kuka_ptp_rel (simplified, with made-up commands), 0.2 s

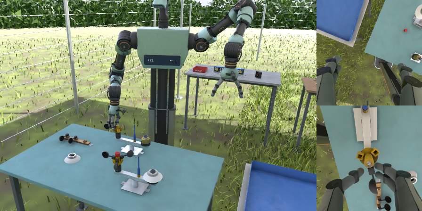R joints -34 18 128 11 -91 31, 241 -296 156, 2 -5 -100, 94 -35 4, 24, tips 0 -21 145, 12 20 147, -12 21 146. L joints -21 136 122 121 -49 119, 411 362 452, 0 0 -100, 0 -100 0, 126, tips 0 75 145, 12 -74 147, -12 -74 147. Torso joints 929. Base. Camera 1724 58 885, -93 -4 -36, -5 100 2

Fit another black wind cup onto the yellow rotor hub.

R: PTP_REL {A1 -0.27, A2 0.60, A3 1.13, A4 0.43, A5 -0.76, A6 0.60}
R: GRIP(23.8)
L: PTP_REL {A1 0.04, A2 -0.07, A3 0.03, A4 -0.07, A5 -0.04, A6 0.04}
